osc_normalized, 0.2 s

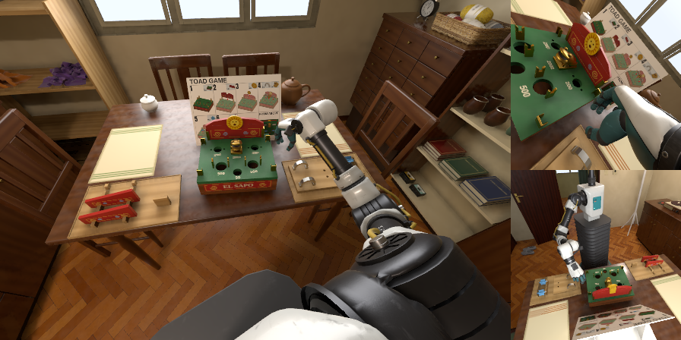R 517 -438 150, 3 -1 -100, 99 10 3, 33, tips 15 23 124, 24 71 125, 6 71 125, -9 40 66, -21 39 59. Base. Head -30 48. Camera 77 -45 684, 55 -33 -77, -50 -87 2

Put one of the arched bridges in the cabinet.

[-0.101, -0.126, -0.029, 0.006, 0.008, -0.224, 0.30, 0.000, 0.000, 0.000, 0.000, 0.000, 0.000, 0.000, 0.000, 0.000, 0.000, 0.000, 0.000, 0.000, 0.000, 0.000, 0.000, 0.000, 0.000, 0.000, 0.000]
